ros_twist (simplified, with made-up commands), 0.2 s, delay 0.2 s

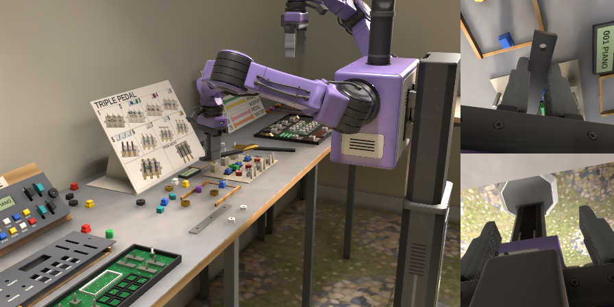R 334 -131 386, 0 0 -100, 0 -100 0, 94. L 509 104 92, -1 2 -100, 89 -45 -1, 21. Base. Camera -233 1546 597, 41 -86 -30, -90 -43 0

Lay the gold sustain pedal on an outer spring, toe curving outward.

right_twist: {linear: {x: 0.000, y: 0.000, z: 0.000}, angular: {x: 0.00, y: 0.00, z: 0.00}}
right_gripper: {position: 0.094}
left_twist: {linear: {x: 0.006, y: -0.305, z: -0.003}, angular: {x: 0.00, y: -0.03, z: -1.51}}
left_gripper: {position: 0.000}
cmd_vel: {linear: {x: 0.000, y: 0.000}, angular: {z: 0.00}}
